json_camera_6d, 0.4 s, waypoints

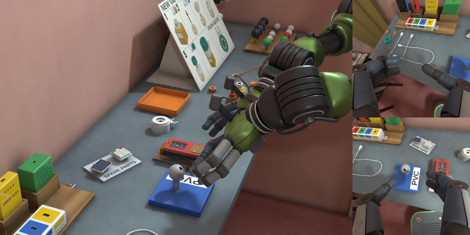R 76 43 1084, -72 57 40, 9 -49 87, 61, tips 0 -40 145, 12 39 147, -12 39 147. L 31 99 882, -74 66 12, 0 -19 98, 39, tips 0 29 130, 12 -28 131, -12 -28 131. Camera 712, 2 -87 -49
{"right": {"position": [0.076, 0.043, 1.084], "rotation": [-0.686, -0.664, -0.299, 0.094, -0.488, 0.868], "gripper": 0.061, "thumb": [0.000, -0.040, 0.145], "index": [0.012, 0.039, 0.147], "middle": [-0.012, 0.039, 0.147]}, "left": {"position": [0.031, 0.099, 0.882], "rotation": [-0.672, -0.727, -0.142, -0.004, -0.188, 0.982], "gripper": 0.039, "thumb": [0.000, 0.029, 0.130], "index": [0.012, -0.028, 0.131], "middle": [-0.012, -0.028, 0.131]}}

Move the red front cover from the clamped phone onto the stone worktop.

{"right": {"position": [0.052, 0.002, 1.158], "rotation": [-0.660, -0.730, -0.179, 0.288, -0.465, 0.837], "gripper": 0.061, "thumb": [0.000, -0.040, 0.145], "index": [0.012, 0.039, 0.147], "middle": [-0.012, 0.039, 0.147]}, "left": {"position": [-0.032, 0.051, 0.966], "rotation": [-0.613, -0.789, -0.027, 0.183, -0.175, 0.967], "gripper": 0.039, "thumb": [0.000, 0.029, 0.130], "index": [0.012, -0.028, 0.131], "middle": [-0.012, -0.028, 0.131]}}
